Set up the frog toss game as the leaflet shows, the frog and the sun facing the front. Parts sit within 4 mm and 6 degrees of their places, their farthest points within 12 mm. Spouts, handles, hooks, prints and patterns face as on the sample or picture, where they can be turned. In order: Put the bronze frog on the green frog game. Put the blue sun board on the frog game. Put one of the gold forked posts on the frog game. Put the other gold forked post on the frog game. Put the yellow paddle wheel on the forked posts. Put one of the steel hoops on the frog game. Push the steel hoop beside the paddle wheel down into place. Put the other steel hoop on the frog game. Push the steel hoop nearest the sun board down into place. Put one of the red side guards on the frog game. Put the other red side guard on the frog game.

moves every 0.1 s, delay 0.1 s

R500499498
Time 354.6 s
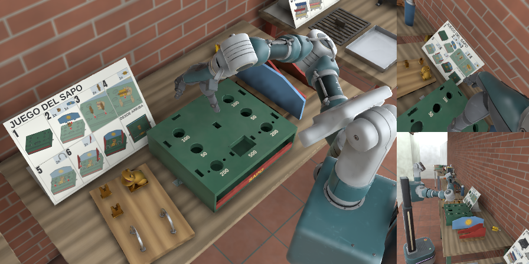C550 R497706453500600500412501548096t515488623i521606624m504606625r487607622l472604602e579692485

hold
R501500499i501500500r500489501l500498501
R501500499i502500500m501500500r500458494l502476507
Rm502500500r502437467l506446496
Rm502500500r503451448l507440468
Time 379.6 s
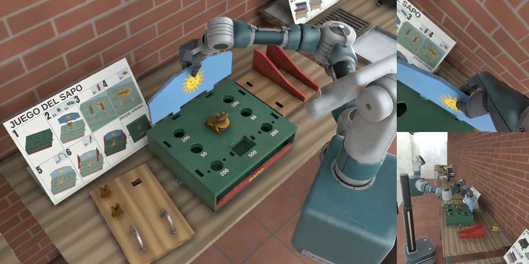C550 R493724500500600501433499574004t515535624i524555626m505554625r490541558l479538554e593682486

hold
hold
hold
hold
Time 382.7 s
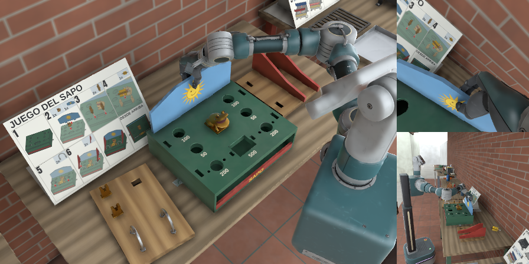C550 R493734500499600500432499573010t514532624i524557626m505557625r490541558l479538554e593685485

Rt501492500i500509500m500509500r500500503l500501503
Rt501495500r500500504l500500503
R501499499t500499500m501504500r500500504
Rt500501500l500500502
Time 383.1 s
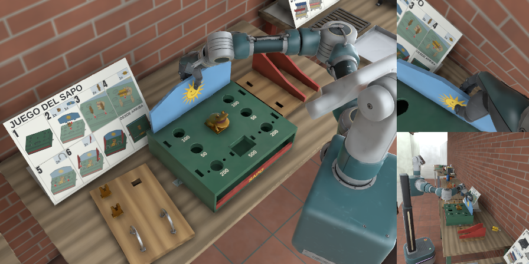C550 R493734500499600500432499573025t515526624i524566626m506566625r490541562l479538557e594685485

R501499499r500500502
Rr500500502
Rl500501501
hold
R500494499t500496500i500505500m500505500r500499501
R500485498t500491500i500509500m500510500
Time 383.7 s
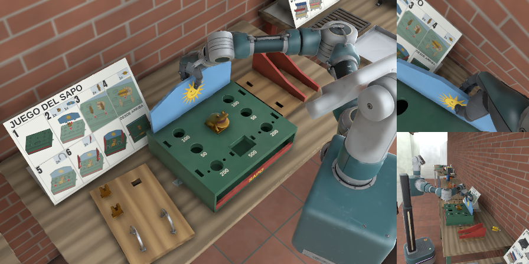C550 R493734500499600500432499573024t515527624i524566626m506566625r490541565l478539559e594685485

R500473496t500492500
R501460491
R501461479500501500500m500501500
R500475463
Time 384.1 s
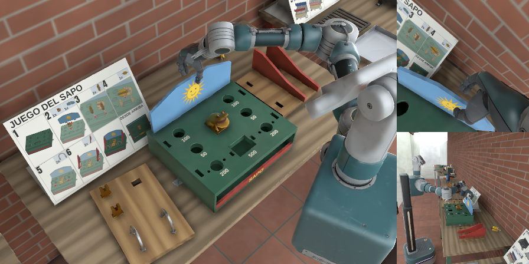C550 R493721498499600500432499573042t515519624i524575626m506576625r490540566l478539559e593681486

R500493451500502499500
R500506448
R496515448500502500500
R491518449500502500500e472499499
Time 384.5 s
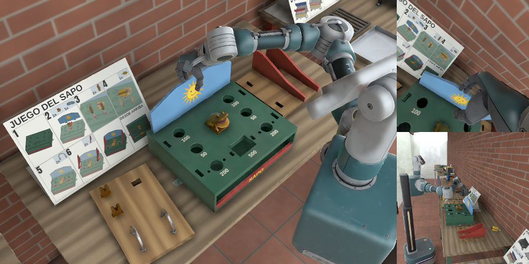C550 R493719478499600501434499575042t515518625i524575626m506575625r490540566l478539559e586682486

R484519452500502499500e463498497
R476519456500502499500e456504494
R469521460500503500500e451510490
R465521464500503500500e450511486
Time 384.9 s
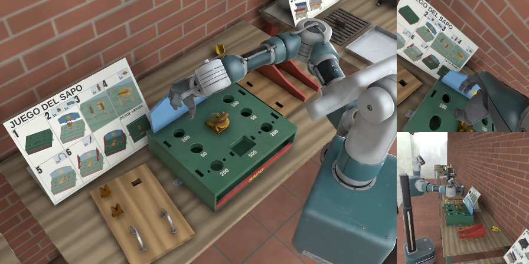C550 R484728458500600501436499577042t515518625i524575626m506575625r490540566l478539559e566683483

R462521468500502500500e451512482
R460521472500502500500e453510479
R458521474500503500500
R456520476
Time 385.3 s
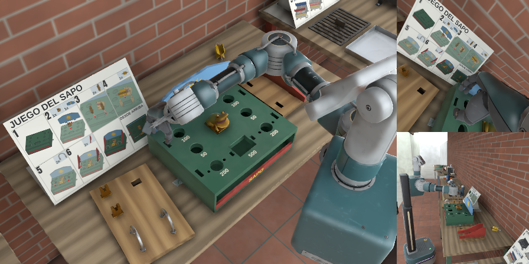C550 R467737445500600501440500580042t515518625i524575626m506575625r490540566l478539559e545688474

R456520478500502500500
R456520479500503501500
R455520479500503501500
R455521479500502500500e463508460
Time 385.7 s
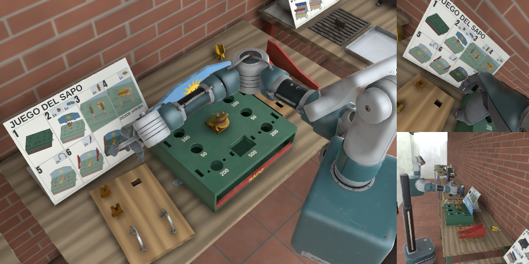C550 R447746436500600500443500582042t515518625i524575626m506575625r490540566l478539559e528694460

R456521479500502500500
R459522481500502501500
R469523486
R484521493
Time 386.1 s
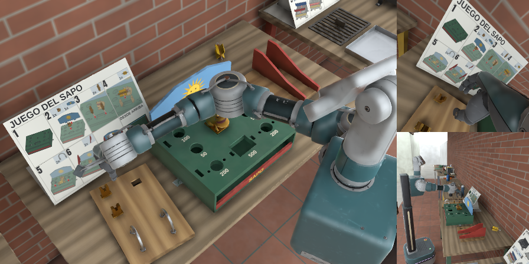C550 R428756428501600500445500584042t515518625i524575626m506575625r490540566l478539559e515698442

R495516498
R500507500500501501500
hold
hold
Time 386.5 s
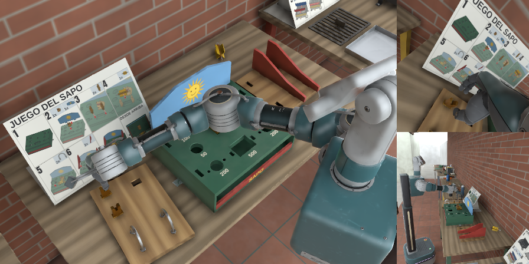C550 R426762427500600500446500584042t515518625i524575626m506575625r490540566l478539559e515700440

R500509499t500504500i500495500m500497500
R500519500501500500500t500506500i500493500m500495500
R500525500i500493500m500495500
R500526499t500505500i500493499m500495500e500511491
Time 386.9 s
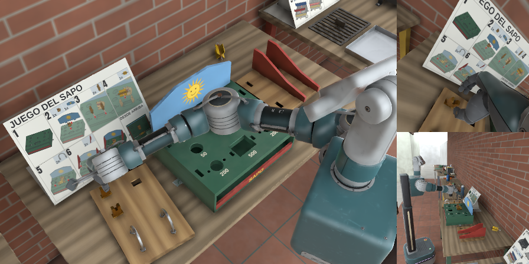C550 R425767428500600501446499584033t515523625i524569626m506572625r490540566l478539559e515704438

R501524499t500504500i500493499m500495500e498509491
R501518499t500504500i500494500m500495500
R501509499t500505500i500495500m500495500
R501502499t500505500i500495500m500495500
